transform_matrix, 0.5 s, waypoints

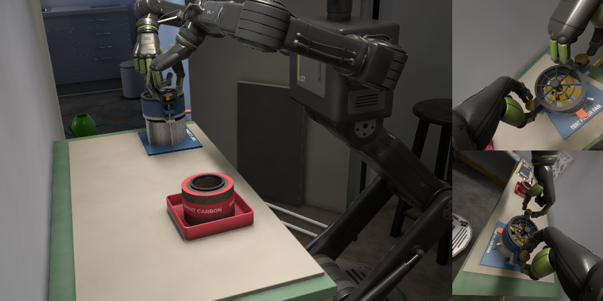R 479 -232 168, -1 1 -100, 25 97 0, 27, tips 15 26 124, 24 67 125, 6 68 125, -10 40 66, -21 39 60. L 475 -71 168, -1 -1 -100, -99 16 0, 25, tips 15 -27 124, 24 -67 125, 6 -66 125, -10 -40 66, -21 -39 59. Base. Camera 672 1103 486, -26 -89 -38, -95 30 -4
right matrix: -0.968 0.249 -0.009 0.479 0.249 0.968 0.006 -0.232 0.010 0.004 -1.000 0.168; gripper: 0.027; thumb: 0.015 0.026 0.124; index: 0.024 0.067 0.125; middle: 0.006 0.068 0.125; ring: -0.010 0.040 0.066; little: -0.021 0.039 0.060
left matrix: -0.159 -0.987 -0.005 0.475 -0.987 0.159 -0.013 -0.071 0.013 0.003 -1.000 0.168; gripper: 0.025; thumb: 0.015 -0.027 0.124; index: 0.024 -0.067 0.125; middle: 0.006 -0.066 0.125; ring: -0.010 -0.040 0.066; little: -0.021 -0.039 0.059
base: 0.000 0.000 0.000

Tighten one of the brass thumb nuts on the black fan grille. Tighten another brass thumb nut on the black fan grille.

right matrix: -0.984 0.175 -0.010 0.479 0.175 0.984 0.004 -0.232 0.011 0.002 -1.000 0.168; gripper: 0.023; thumb: 0.015 0.027 0.123; index: 0.024 0.064 0.125; middle: 0.006 0.061 0.125
left matrix: -0.087 -0.996 -0.005 0.475 -0.996 0.088 -0.012 -0.071 0.013 0.004 -1.000 0.168; gripper: 0.005; thumb: 0.016 -0.040 0.121; index: 0.023 -0.058 0.124; middle: 0.006 -0.059 0.123; ring: -0.009 -0.040 0.065
